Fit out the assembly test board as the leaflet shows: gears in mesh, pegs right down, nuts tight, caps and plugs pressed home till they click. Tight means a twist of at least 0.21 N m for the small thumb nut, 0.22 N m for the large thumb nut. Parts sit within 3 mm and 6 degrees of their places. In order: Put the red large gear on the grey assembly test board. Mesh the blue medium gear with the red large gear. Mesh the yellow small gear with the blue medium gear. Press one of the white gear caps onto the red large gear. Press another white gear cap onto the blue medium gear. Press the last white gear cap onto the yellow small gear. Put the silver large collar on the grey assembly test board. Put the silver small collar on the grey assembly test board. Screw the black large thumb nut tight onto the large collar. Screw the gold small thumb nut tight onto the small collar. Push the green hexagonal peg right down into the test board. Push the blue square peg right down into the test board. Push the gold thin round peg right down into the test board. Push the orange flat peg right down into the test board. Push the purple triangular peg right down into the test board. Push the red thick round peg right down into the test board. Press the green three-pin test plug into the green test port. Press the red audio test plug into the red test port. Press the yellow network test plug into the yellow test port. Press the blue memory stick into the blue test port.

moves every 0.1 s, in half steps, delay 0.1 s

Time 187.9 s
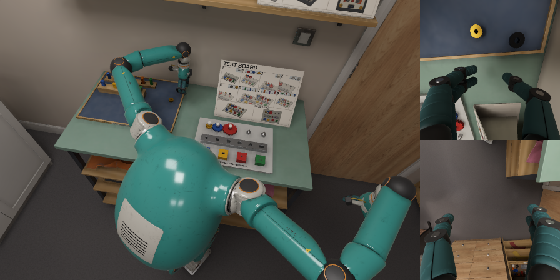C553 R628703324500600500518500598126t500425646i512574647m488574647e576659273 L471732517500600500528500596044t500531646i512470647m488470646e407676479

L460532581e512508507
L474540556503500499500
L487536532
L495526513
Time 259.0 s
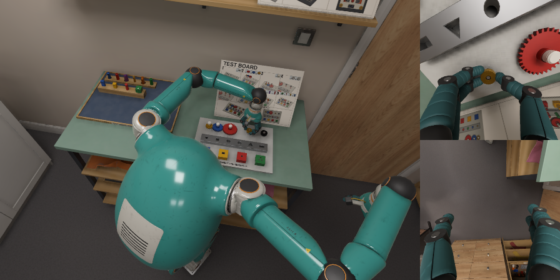C553 R628703324500600500518500598126t500425646i512574647m488574647e576659273 L559746456500600501418500558018t500517645i512482646m488481647e487683476

L501498503500560500500
L501498503500586500500
L502500501498600499500
L502500501498606499500
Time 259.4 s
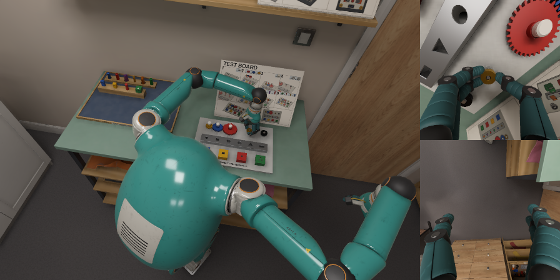C553 R628703324500600500518500598126t500425646i512574647m488574647e576659273 L559746456500600500458500591018t500517645i512482646m488482647e488683476

L500500500500606500500t500481492i500515495m500516494
L500500500501606498500
L500500500500606500500t500479490i500516494m500518493
L500500500500606500500t500476488i500518493m500520492
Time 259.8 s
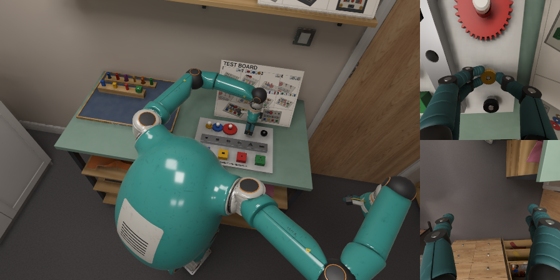C553 R628703324500600500518500598126t500425646i512574647m488574647e576659273 L560746456500600500546500589018t500517645i512483646m488482646e488685476

L501500498500606500500t500475487i500519492m500521491
L501498498500608500500
L498498499500606500500
L498500499500606500500
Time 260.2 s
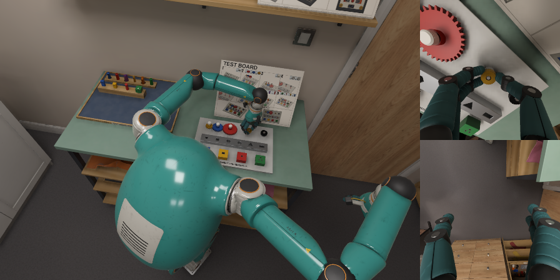C553 R628703324500600500518500598126t500425646i512574647m488574647e576659273 L560746456500600500593500537017t500517645i512483646m488482646e488686476

L498500499500606500500e500494500
L498498499498606499500
L498498499500606500500
L496500498501606498500
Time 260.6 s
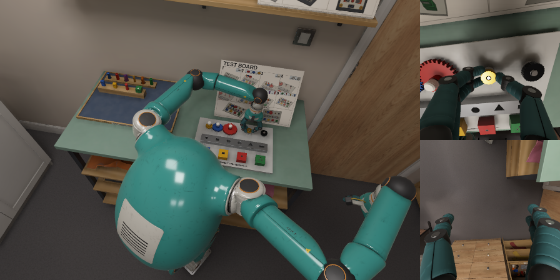C553 R628703324500600500518500598126t500425646i512574647m488574647e576659273 L560746456500600500591500458017t500517645i512483646m488482646e488685476

L496498500501606498500
L497498501500606500500
L497500501500606500500
L497498501500606500500
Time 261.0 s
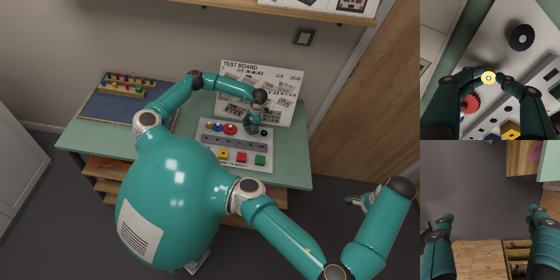C553 R628703324500600500518500598126t500425646i512574647m488574647e576659273 L560746455500600500533500406017t500517645i512483646m488482646e488686476

L496498503500606500500
L496500503500606500500
L496498503500604500500
L496498503500604500500
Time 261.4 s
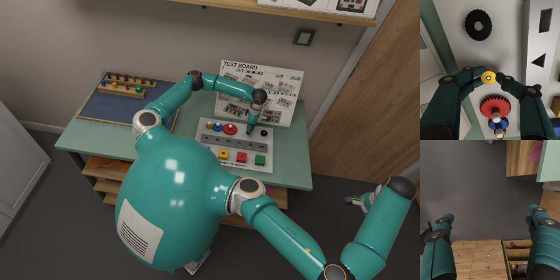C553 R628703324500600500518500598126t500425646i512574647m488574647e576659273 L560746455500600500455500411017t500517645i512483646m488482646e488687476

L498500504500606500500
L498498504500606500500
L498498504500608500500
L498500504498606499500
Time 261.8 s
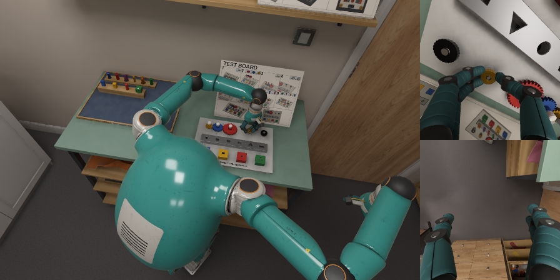C553 R628703324500600500518500598126t500425646i512574647m488574647e576659273 L559746455500600501404500471017t500517645i512483646m488482646e488688476

L498498504500580500500
L499498502500540500500
hold
Lt500478489i500517493m500518493
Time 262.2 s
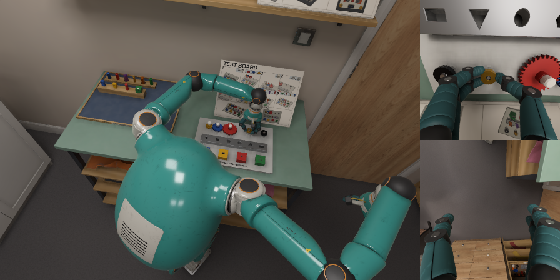C553 R628703324500600500518500598126t500425646i512574647m488574647e576659273 L559746456500600500402500519017t500517645i512483646m488482646e487688476

Lt500483492i500513495m500514495
Lt500491497i500507498m500507498
L499498502500498500500t500499500i500501500m500501500
L500500500500494500500t500501500i500499500m500499500
L500500500500490500500t500502500i500498500m500498500
L500500500502478501500t500503499i500497499m500497499e501492498
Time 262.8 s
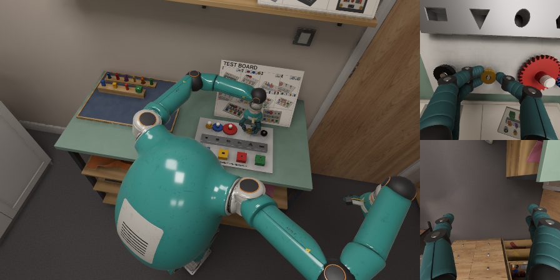C553 R628703324500600500518500598126t500425646i512574647m488574647e576659273 L559746456500600500401500516021t500519645i512481647m488480647e487688476

L498500499502460501500
L499500497500438500500t500502500i500498500
L499502497500412500500t500502500i500499500
L501500498500396500500
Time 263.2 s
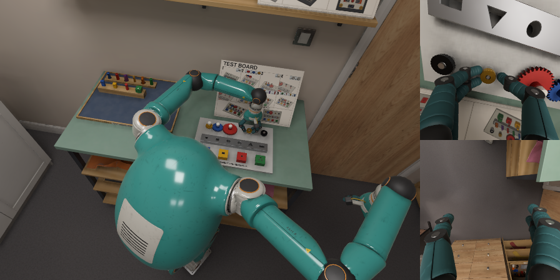C553 R628703324500600500518500598126t500425646i512574647m488574647e576659273 L559746456500600501401500486026t500521645i512478646m488478646e487687476

L501500498500392500500
L503498499500392500500
L503500499500392500500
L503500499500392500500t500501500i500499500
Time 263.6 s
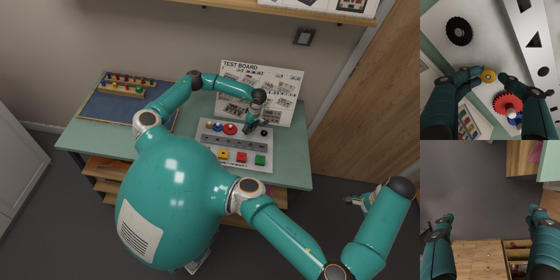C553 R628703324500600500518500598126t500425646i512574647m488574647e576659273 L559746455500600501442500419028t500523645i512478646m488477646e488687476

L503500499500392500500t500501501
L503500499502392501500e504492497
L502500501502394501500m500499501
L502500501500392500500
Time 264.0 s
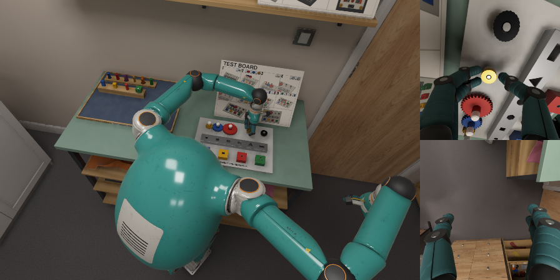C553 R628703324500600500518500598126t500425646i512574647m488574647e576659273 L560746455500600501520501402029t500524645i512477646m488477646e488686476

L501500503500392500500
L499500502500392500500
L499500502500392500500
L500500500500392500500
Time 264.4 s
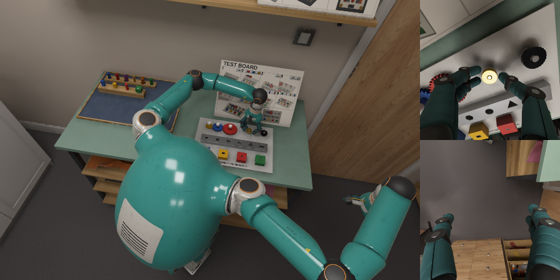C553 R628703324500600500518500598126t500425646i512574647m488574647e576659273 L560746456500600501590500457030t500524646i512477646m488476647e488686476

L499500502500392500500
L499500502500392500500
L499500502502390501500
L499500502502392501500e497490501
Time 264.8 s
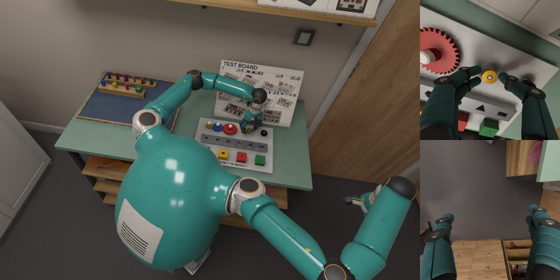C553 R628703324500600500518500598126t500425646i512574647m488574647e576659273 L560746456500600500596499528030t500524646i512477646m488476647e488686476

L499500502500392500500
L499500502500392500500
L497500501500392500500
L498500499500392500500
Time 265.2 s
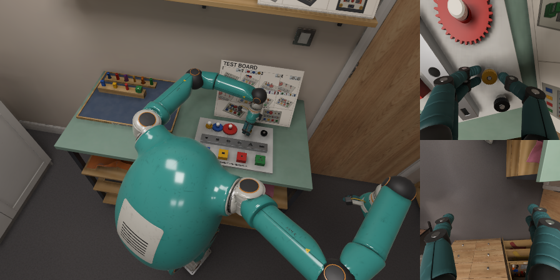C553 R628703324500600500518500598126t500425646i512574647m488574647e576660273 L560746456500600501536499593030t500524646i512477646m488476647e488685476

L498500499500392500500
L498500499500392500500
L498500499500392500500
L498500499500404500500
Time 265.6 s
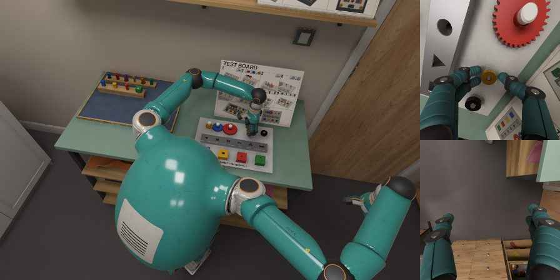C553 R628703324500600500518500598126t500425646i512574647m488574647e576660273 L559746456500600501465499594030t500524646i512477646m488476647e487684476

L500500500500428500500
L500500500500454500500
L501500498500474500500
L500500500500486500500
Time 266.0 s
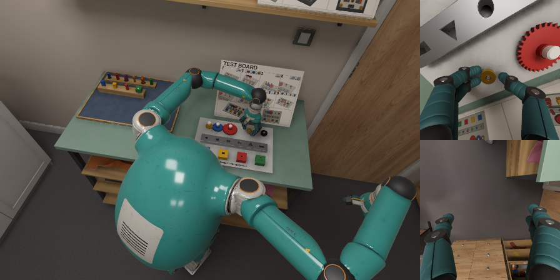C553 R628703324500600500518500598126t500425646i512574647m488574647e576660273 L559746456500600501420500560030t500524646i512477646m488476647e487684476

L500500500
hold
hold
Lt500494500i500504501m500506500
hold
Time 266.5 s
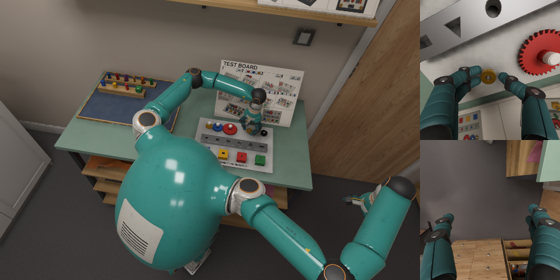C553 R628703324500600500518500598126t500425646i512574647m488574647e576660273 L559746456500600501417500555030t500524646i512477646m488476647e487684476

Lt500494500i500505501m500506500
Lt500494500i500506500m500501500
Lt500500499i500506499m500501499
Lt500494498i500505498m500507498
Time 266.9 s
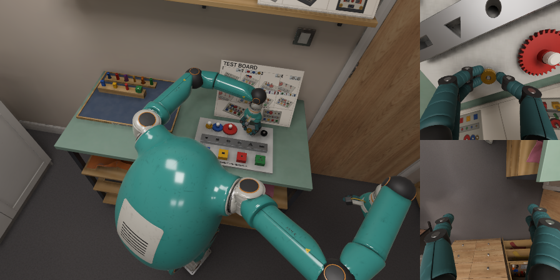C553 R628703324500600500518500598126t500425646i512574647m488574647e576660273 L559746456500600501417500555021t500518646i512482648m488480648e487684476

Lt500484493i500512495m500515495
Lt500479491i500515494m500517494
L498500499500512500500
L500498500500534500500
L500498500500562500500
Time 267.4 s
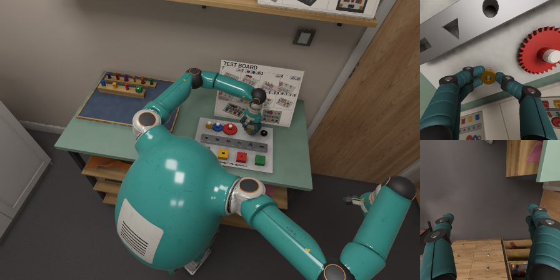C553 R628703324500600500518500598126t500425646i512574647m488574647e576660273 L559746456500600501421500561018t500517645i512483647m488481647e487684476

L500500500500588500500t500480491i500516494m500517494
L500500500500602500500
L500498500500606500500t500478489i500517493m500519492e500498500
L500500500500606500500t500475487i500519492m500521491
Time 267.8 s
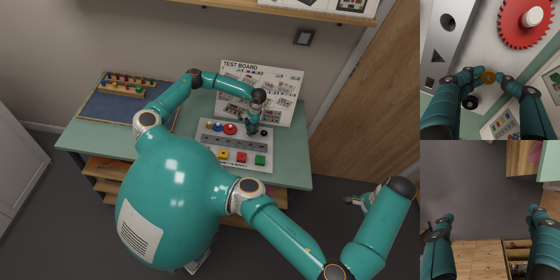C553 R628703324500600500518500598126t500425646i512574647m488574647e576660273 L559746456500600501477499597018t500517645i512483647m488482647e487685476

L500500500500606500500t500474486i500520491m500522491
L501498498500606500500t500474487
L501498498500606500500
L499498497500608500500
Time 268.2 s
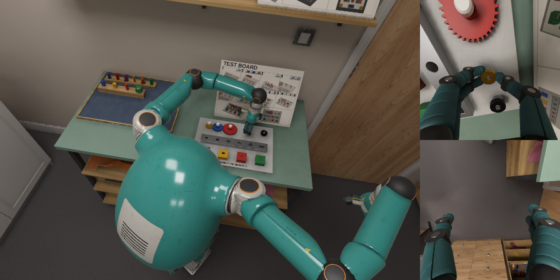C553 R628703324500600500518500598126t500425646i512574647m488574647e576660273 L560746456501600501554499584017t500517645i512484646m488482647e488685476

L499498497502608501500
L499498497502606501500
L498498499500606500500
L496498498500606500500
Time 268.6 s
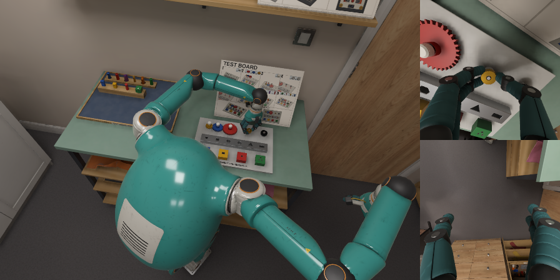C553 R628703324500600500518500598126t500425646i512574647m488574647e576660273 L560746456500600501598499519017t500517645i512484646m488482647e488686476

L496498498500606500500e500496500
L496500498500608500500
L496498498500606500500
L496498498502606501500
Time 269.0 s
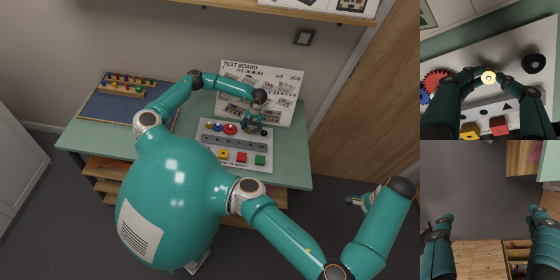C553 R628703324500600500518500598126t500425646i512574647m488574647e576660273 L560746456501600501581500441017t500517645i512484646m488482647e488686476

L496500498502606501500
L496498500500606500500
L496498500499606502500
L496498500499606502500
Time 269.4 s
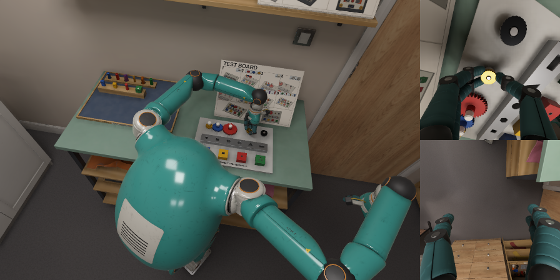C553 R628703324500600500518500598126t500425646i512574647m488574647e576660273 L560746455501600501513501401017t500517645i512484646m488482647e488687476

L496498500500606500500
L495498502500608500500
L496498503500606500500
L496498503500606500500e500494500
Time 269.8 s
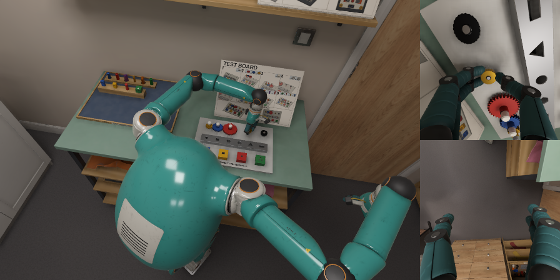C553 R628703324500600500518500598126t500425646i512574647m488574647e576660273 L560746455500600501437501422017t500517645i512483646m488482647e488687476

L496498503500606500500
L496500503500606500500
L498498504500606500500
L499498502500582500500
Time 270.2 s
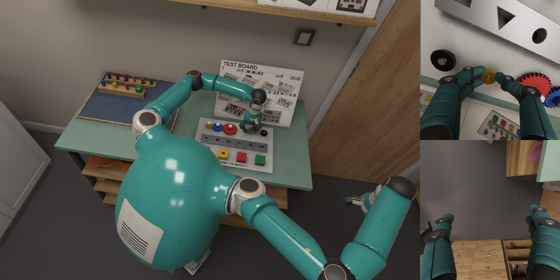C553 R628703324500600500518500598126t500425646i512574647m488574647e576659273 L559746455500600501400500493017t500517645i512483646m488482647e487687476

L499498502500538500500
hold
hold
Lt500480491i500515495m500516494
L498498499500496500500t500493497i500505498m500506498
